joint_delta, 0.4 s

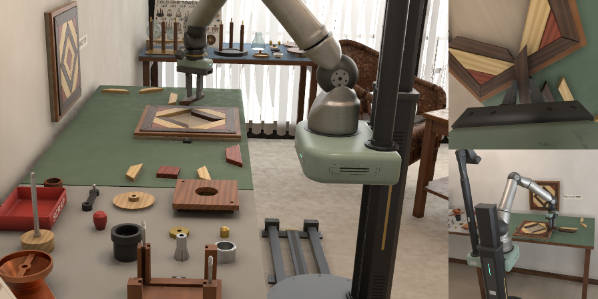R joints 1 37 -43 106 32 50 55, 455 -279 62, 0 0 -100, 90 -43 0, 24. Torso joints 452. Base. Camera 370 1724 569, -1 -94 -33, -100 0 3

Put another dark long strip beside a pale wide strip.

R367515469512534498732476 B500500500
